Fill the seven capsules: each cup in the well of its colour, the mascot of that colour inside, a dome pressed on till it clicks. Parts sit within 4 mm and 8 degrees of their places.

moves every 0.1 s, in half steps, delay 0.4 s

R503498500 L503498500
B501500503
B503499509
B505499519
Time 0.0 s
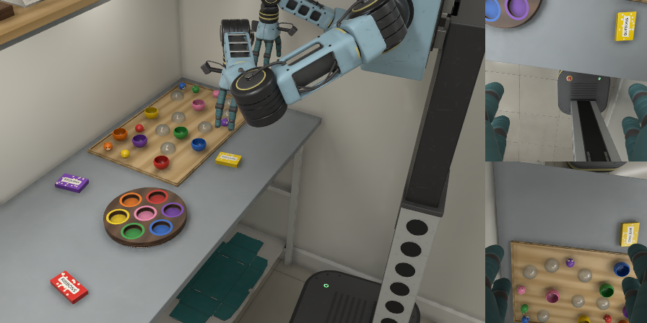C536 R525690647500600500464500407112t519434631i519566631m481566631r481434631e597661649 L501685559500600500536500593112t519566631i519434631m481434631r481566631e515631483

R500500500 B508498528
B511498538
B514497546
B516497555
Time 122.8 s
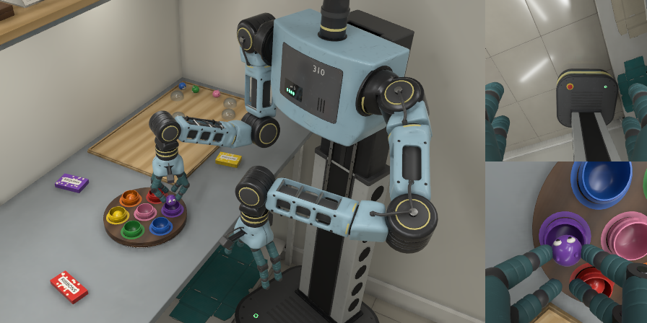C536 R457744544500600500402500478023t518481631i519520631m481511628r481488628e519713582 L513727465500600500436500577112t519566631i519434631m481434631r481566631e586673441

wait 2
Re484504518
Re458508551
R499500502e433506583
Re416500600
Re406488605
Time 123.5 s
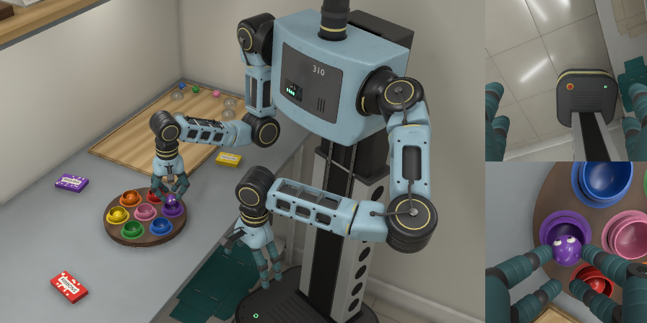C536 R457744545500600500402500478023t518481631i519520631m481511628r481488628e519713582 L513727465500600500436500577112t519566631i519434631m481434631r481566631e586673441

R502500504e400476603
Re395464599
Re390450591
Re389438583
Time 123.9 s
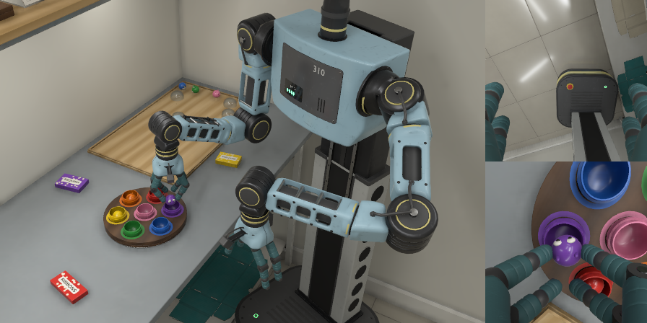C536 R456744544499600500402499478023t518481631i519520631m481511628r481488628e512714591 L513727465500600500436500577112t519566631i519434631m481434631r481566631e586673441

Re389426573
Re390418561
Re393410549
Re400404537
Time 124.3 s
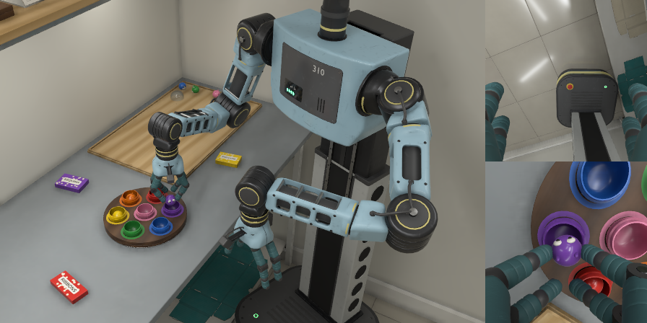C536 R456744544499600500403499478023t518481631i519520631m481510628r481488628e492707610 L513727465500600500436500577112t519566631i519434631m481434631r481566631e586673441

Re410402526
R502498504e420402516
Re428406508
Re437410499
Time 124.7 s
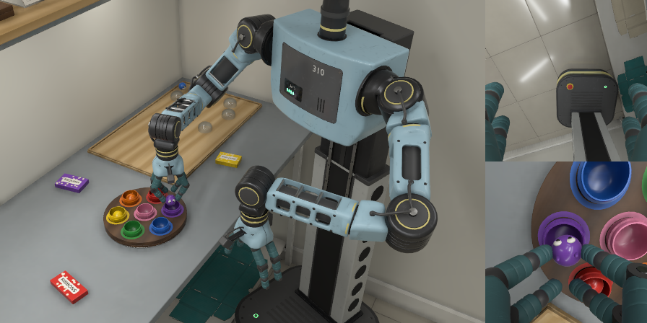C536 R456744544499600500403499478023t518481631i519520631m481510628r481488628e475694618 L513727465500600500436500577112t519566631i519434631m481434631r481566631e586673441

Re446416493
Re454420489
R502502501512502501500e462448468
R502506497527502504500
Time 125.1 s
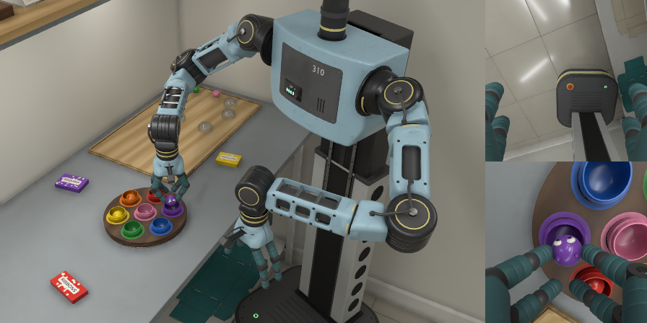C536 R457744544499600500403499478023t518481631i519520631m481510628r481488628e466683620 L513727465500600500436500577112t519566631i519434631m481434631r481566631e586673441

R505510489539500508500
R506508485546500511500
R506506485549500510500
R505502486551500512500
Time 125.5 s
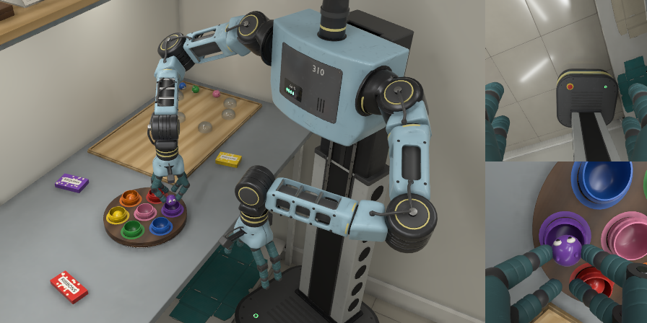C536 R457744545499600503402500478023t518481631i519520631m481510628r481488628e457671616 L513727465500600500436500577112t519566631i519434631m481434631r481566631e586673441

R504498491540500509500
hold
R504496498
hold
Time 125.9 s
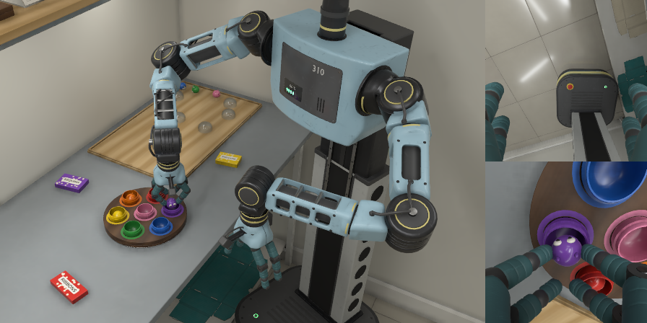C536 R457746543495596526402501479023t518481631i519520631m481510628r481488628e455675601 L513727465500600500436500577112t519566631i519434631m481434631r481566631e586673441

hold
R502500501
Rt500505499
Rt500502500i500496499
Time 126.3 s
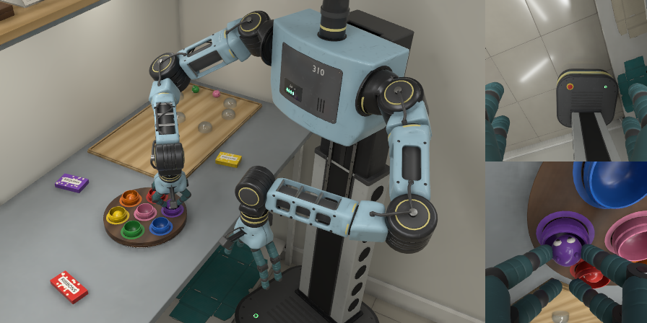C536 R457745542492591540402500479023t518481631i519520631m481510628r481488628e455677595 L513727465500600500436500577112t519566631i519434631m481434631r481566631e586673441

Rt500499500i500501500r500499500
Rt500498500i500503500m500503500r500497500
Rt500496500i500505500m500505501r500495501
Rt500494500i500505500m500510501r500492501
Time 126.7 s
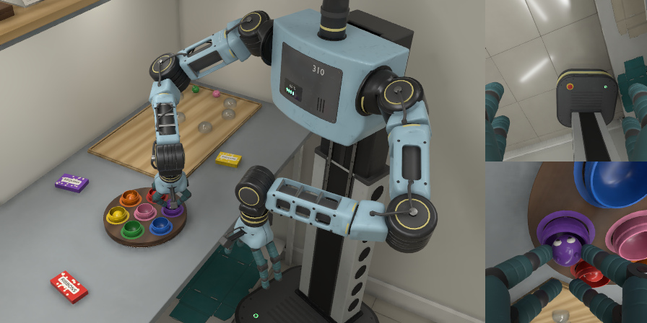C536 R457745542492591540402500479023t518481631i519520631m481510628r481488628e456677595 L513727465500600500436500577112t519566631i519434631m481434631r481566631e586673441

Rt500494500i500503500m500511502r500491502
Rt500498500i500501500m500509502r500492502
Rm500506502
R500500503490500497500i500499500m500504501r500496501
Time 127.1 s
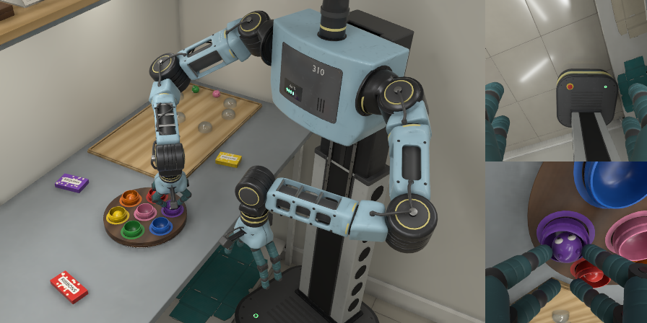C536 R457745542492591540402500479029t518478631i519524631m481513629r481485629e456677595 L513727465500600500436500577112t519566631i519434631m481434631r481566631e586673441

R500500507475500494500
R498500513461500492500
R498500516453500491500
R497498518450500491500
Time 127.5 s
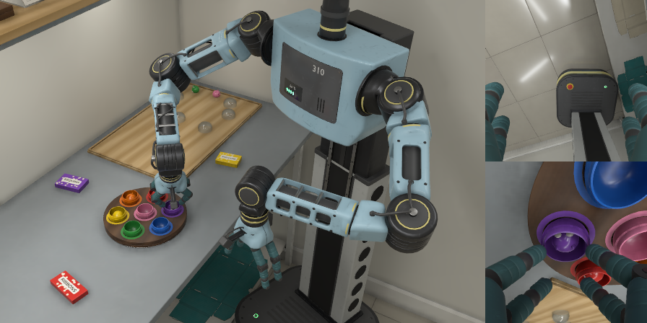C536 R457745542492591540402500479035t518475631i519526631m481523631r481477631e456677595 L513727465500600500436500577112t519566631i519434631m481434631r481566631e586673441

R497498515448500490500
R497498510460500491500
hold
R500498503
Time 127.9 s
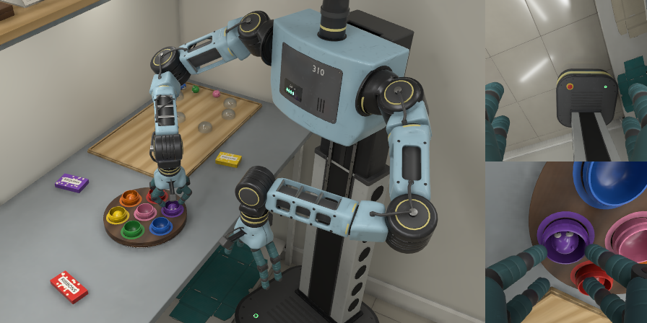C536 R457746543496598521402500478034t518475631i519525631m481525631r481475631e456674608 L513727465500600500436500577112t519566631i519434631m481434631r481566631e586673441

hold
hold
hold
hold
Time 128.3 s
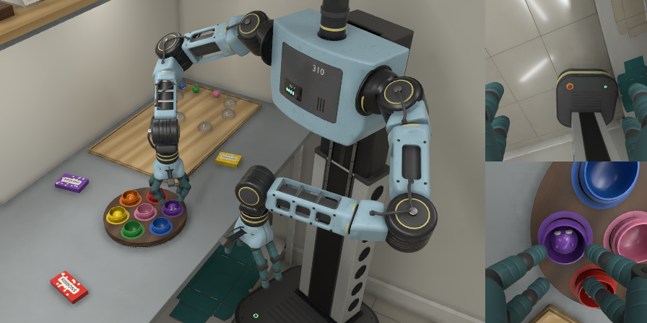C536 R456746545500600501402500478034t518475631i519525631m481525631r481475631e457670618 L513727465500600500436500577112t519566631i519434631m481434631r481566631e586673441

Re504510501
Re517532507
Re530554509
R503500500499500502500e542570510
Re551578507
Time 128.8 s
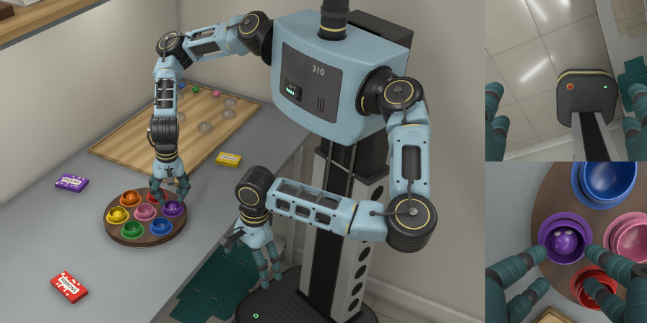C536 R457746545500600500402501478034t518475631i519525631m481525631r481475631e458670618 L513727465500600500436500577112t519566631i519434631m481434631r481566631e586673441

Re560584501
Re570588496
R500500503e578590487
Re588592477
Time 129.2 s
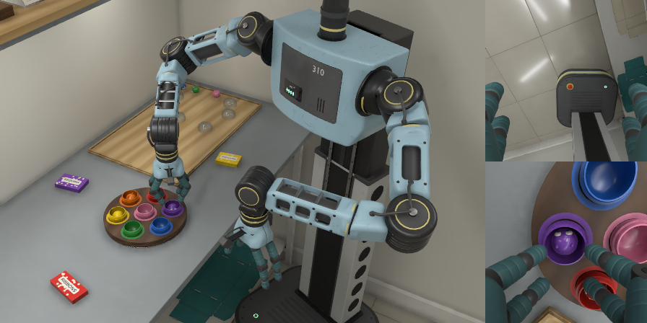C536 R457746544501600500402501478034t518475631i519525631m481525631r481475631e463679620 L513727465500600500436500577112t519566631i519434631m481434631r481566631e586673441

Re596592465
R502500504e587576464
R502500504e560550471
hold
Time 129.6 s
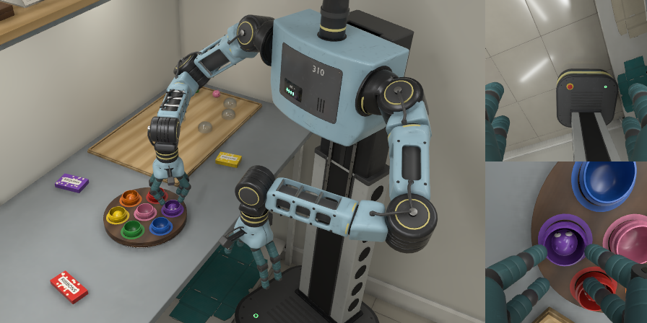C536 R457746544500600500402500478034t518475631i519525631m481525631r481475631e471689620 L513727465500600500436500577112t519566631i519434631m481434631r481566631e586673441

hold
hold
hold
R504498515500494500500t500499500i500501500m500501500r500499500
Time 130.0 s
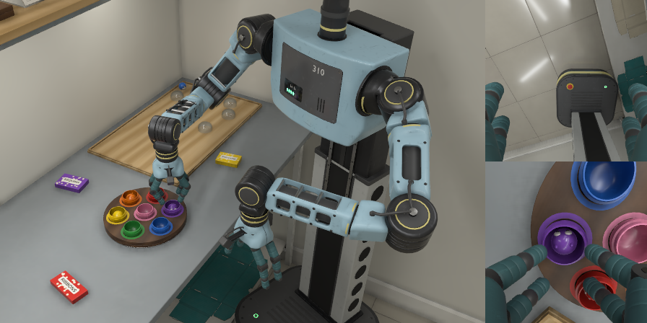C536 R456746545500600500402500478034t518475631i519525631m481525631r481475631e484701616 L513727465500600500436500577112t519566631i519434631m481434631r481566631e586673441

R507498532500486500500
R509498560500482500500
R509500587500480500500
R512500614500480500500
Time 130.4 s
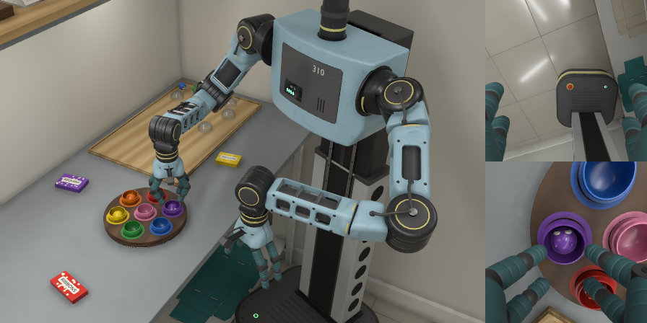C536 R456746545500600500402500478034t518475631i519525631m481525631r481475631e485703615 L513727465500600500436500577112t519566631i519434631m481434631r481566631e586673441

R513500633500478500500
R516498642500478500500
R516496646502478501500
R516496646502478501500e572410603
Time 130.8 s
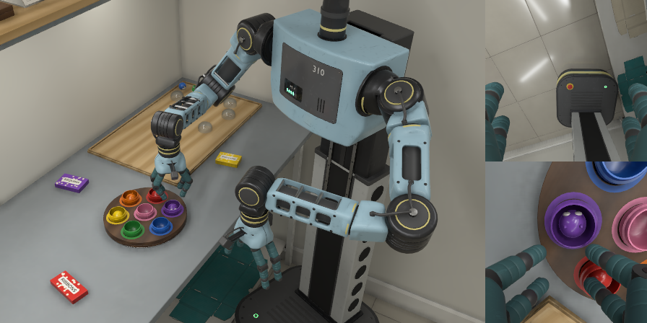C536 R457746552500600500404500471035t518474631i519526631m481526631r481474631e487700622 L513727465500600500436500577112t519566631i519434631m481434631r481566631e586673441

R516496646503478500500e590422584
R517498648503478500500e615442563
R517498652503478500500e638468537
R516498654503478502500e651492512
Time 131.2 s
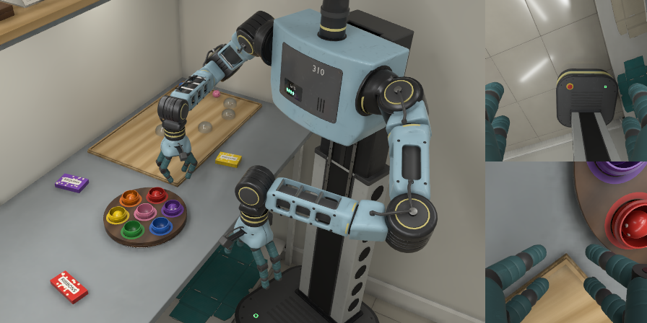C536 R459746576500600499409499459035t518474631i519526631m481526631r481474631e496684646 L513727465500600500436500577112t519566631i519434631m481434631r481566631e586673441

R516498656503478502500e650508489
R519498656504480501500e637518473
R519500656504480501500e618524459
R520500654503480500500e597530451
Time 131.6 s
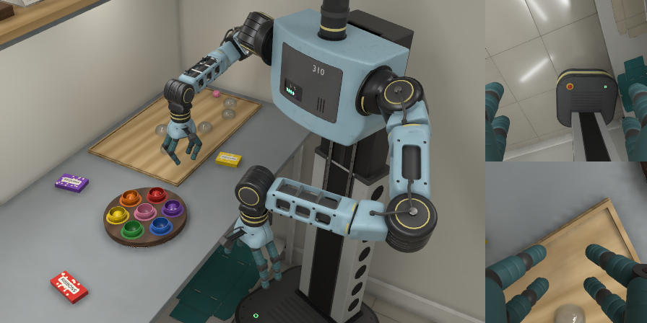C536 R461746598500600498415499448035t518474631i519526631m481526631r481474631e515677654 L513727465500600500436500577112t519566631i519434631m481434631r481566631e586673441

R521502653503480500500e576536449
R522502651503480500500e553540450
R522502651503480500500e532544452
R521502650501480498500e511546457
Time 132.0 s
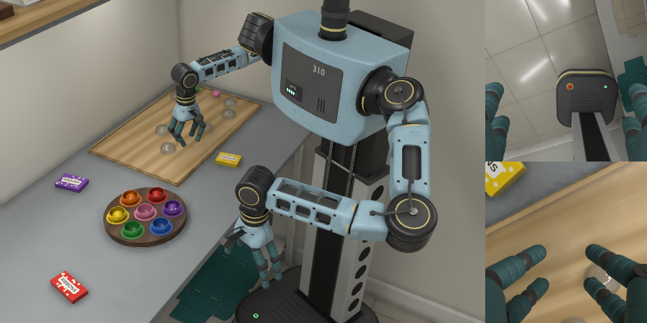C536 R463745619500600499420499440035t518474631i519526631m481526631r481474631e531679652 L513727465500600500436500577112t519566631i519434631m481434631r481566631e585673441

R522504648501480498500e495534472
R523506647501478498500e485512497
R523504647501478498500e477504508
R522504648501478498500e467498518
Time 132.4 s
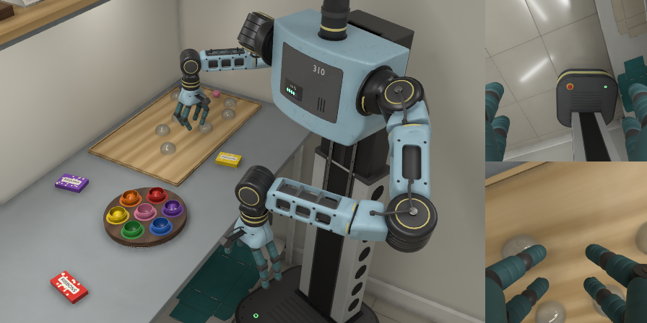C536 R465745643499600500428499431035t518474631i519526631m481526631r481474631e541684645 L513727465500600500436500577112t519566631i519434631m481434631r481566631e586673441

R519502646500480500500e461490526
R518504636500480500500e458482531
R517502620500480500500e456484527
R514502594501480498500e458494517
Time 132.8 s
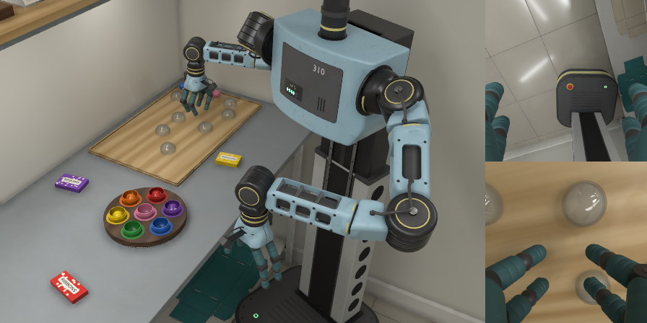C536 R467745669500600500438500422036t518474631i519526631m481526631r481474631e538687643 L513727465500600500436500577112t519566631i519434631m481434631r481566631e586673441

R513504568501480498500e467496511
R509504539e479500505
hold
hold
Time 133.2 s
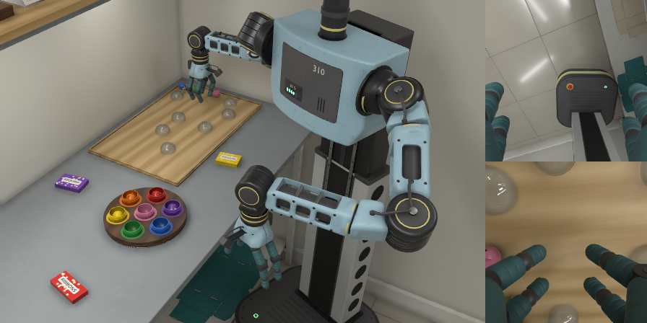C536 R469744690500600499447499415036t518474631i519526631m481526631r481474631e532684648 L513727465500600500436500577112t519566631i519434631m481434631r481566631e586673441

hold
hold
hold
hold
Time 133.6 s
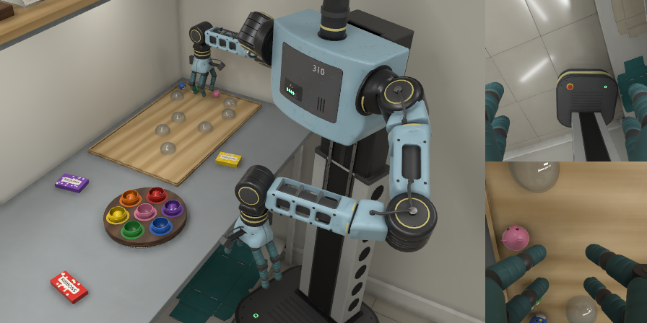C536 R470745697500600500453500411036t518474631i519526631m481526631r481474631e529684649 L513727465500600500436500577112t519566631i519434631m481434631r481566631e586673441

hold
R502500497
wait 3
B499500500
B491496500
B478491500
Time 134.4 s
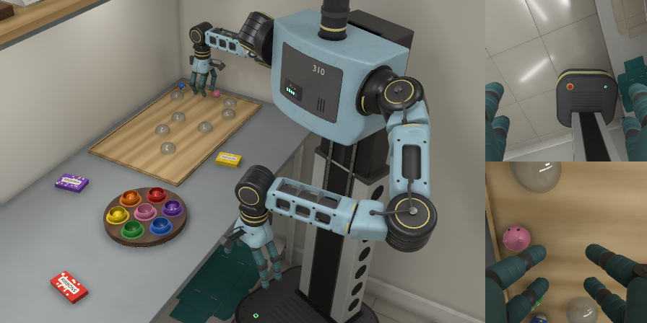C536 R470745697500600500453500412036t518474631i519526631m481526631r481474631e529685649 L513727465500600500436500577112t519566631i519434631m481434631r481566631e585673441

B467487501
R507504510499500502500 B465487501
B475490500
hold
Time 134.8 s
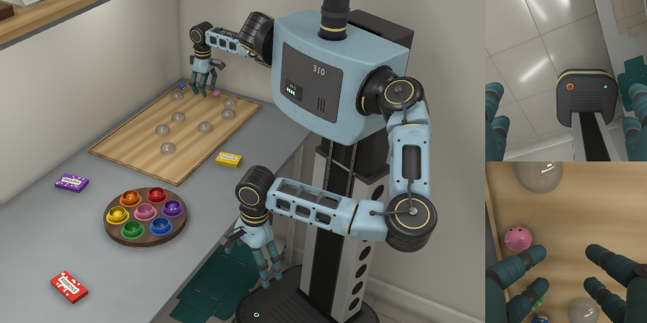C536 R471744699501600500453501412036t518474631i519526631m481526631r481474631e531685652 L514728467500600501436500577112t519566631i519434631m481434631r481566631e588673444

hold
hold
hold
hold
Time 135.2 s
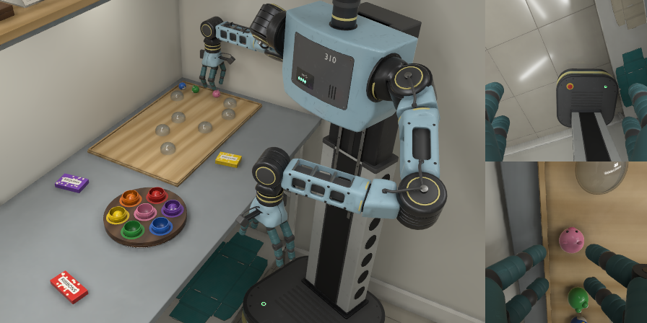C536 R479746712500600499453499412036t518474631i519526631m481526631r481474631e537685662 L522726481500600499436500577112t519566631i519434631m481434631r481566631e593673454

hold
hold
hold
hold
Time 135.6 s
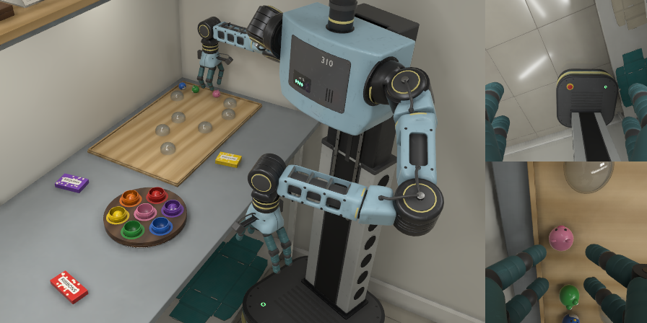C536 R477745709500600500454500411036t518474631i519526631m481526631r481474631e536685661 L520728477500600500436500577112t519566631i519434631m481434631r481566631e593673454

hold
hold
hold
R502502501
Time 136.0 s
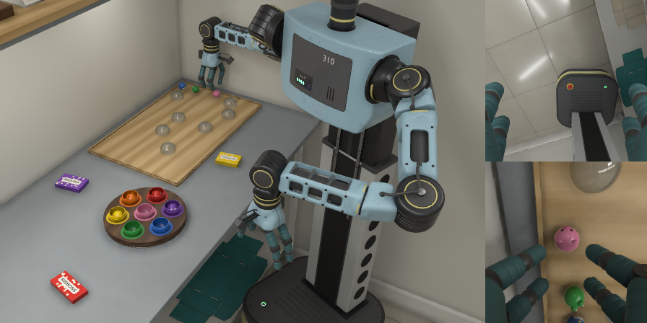C536 R477745710500600500453500411036t518474631i519526631m481526631r481474631e536685662 L520727478500600500436500577112t519566631i519434631m481434631r481566631e593673454

R502508501
R502522501
R503536500
R503542500
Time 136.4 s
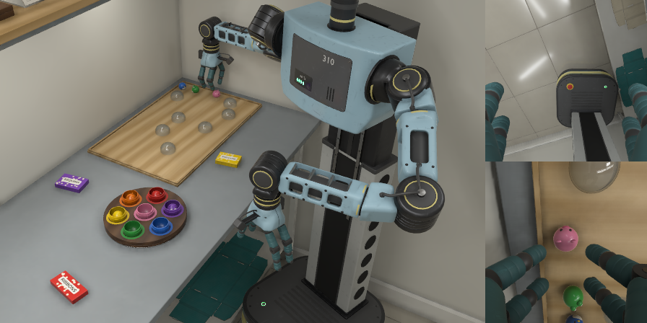C536 R477745710500600500454500411036t518474631i519526631m481526631r481474631e536685661 L520727478500600500436500577112t519566631i519434631m481434631r481566631e593673454

R501538498
hold
R501512498
hold
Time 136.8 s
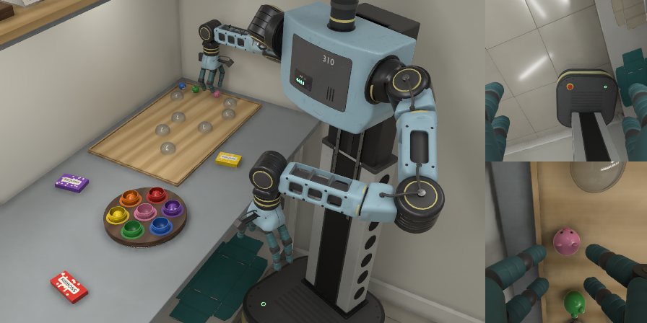C536 R477750710500600500453500411036t518474631i519526631m481526631r481474631e535686661 L520727478500600500436500577112t519566631i519434631m481434631r481566631e593673454

hold
hold
Rt500506500i500495500m500495500r500506500
Rt500510500r500510500
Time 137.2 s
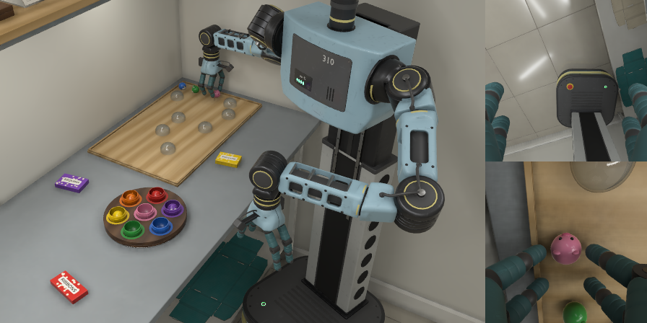C536 R477753710500600500454500411036t518474631i519526631m481526631r481474631e534687660 L520727478500600500436500577112t519566631i519434631m481434631r481566631e593673454

Rt500505500i500495500m500495500r500505500
Rt500505500i500495500m500495500r500505500
Rt500499500i500499500m500495500r500503500
Rt500501500i500498500m500499500r500501500
Rt500504498i500493497m500495498r500505498
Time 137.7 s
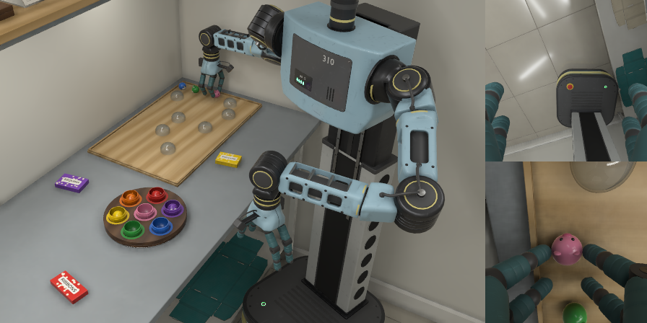C536 R477753710500600500454500411026t518480631i519523631m481522631r481480631e534687660 L520727478500600500436500577112t519566631i519434631m481434631r481566631e593673454

Rt500507498i500490497m500494498r500507498
R502496501m500494498
R502484501m500495498
R502470501
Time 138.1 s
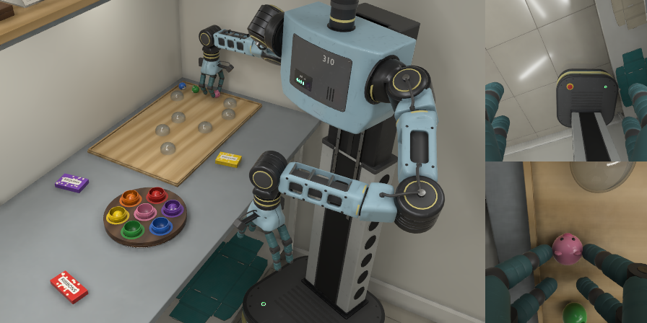C536 R477753710500600500453500411025t518480631i519522632m481518631r481483631e534687660 L520727478500600500436500577112t519566631i519434631m481434631r481566631e593673454

R503456500r500501499
R502450497
R500456486500504500500
R495468469499510502500
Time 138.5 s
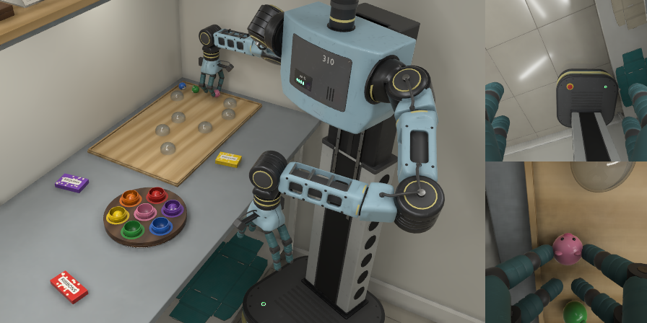C536 R477751710500600500453500411023t518482631i519521631m481512629r481489629e535686661 L520727478500600500436500577112t519566631i519434631m481434631r481566631e593673454

R489482443499516502500
R482490418500518500500
R476496392500518500500
R473498373500518500500
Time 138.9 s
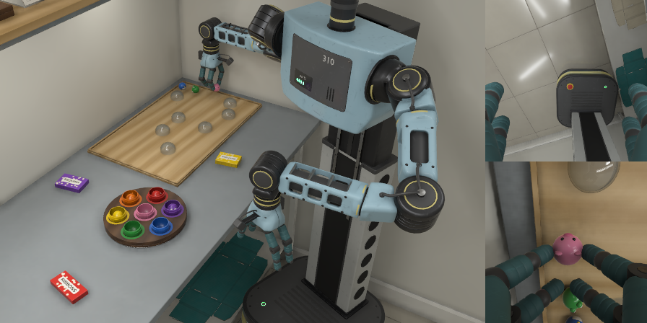C536 R477745708500600500452500412023t518482631i519521631m481511628r481490628e537685661 L520727478500600500436500577112t519566631i519434631m481434631r481566631e593673454

R470498363497518500500
R468498356497520500500
R469498355497520500500
R467500354497520500500e494542454
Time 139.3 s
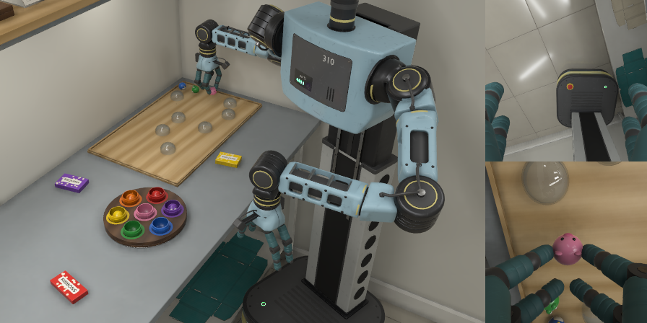C536 R474744697500600501445501417023t518482631i519521631m481511628r481490628e540688658 L520727478500600500436500577112t519566631i519434631m481434631r481566631e593673454

R467500354497518500500e487542453
R467498354497518500500e481542454
R466498355500518500500
R468498356500520500500
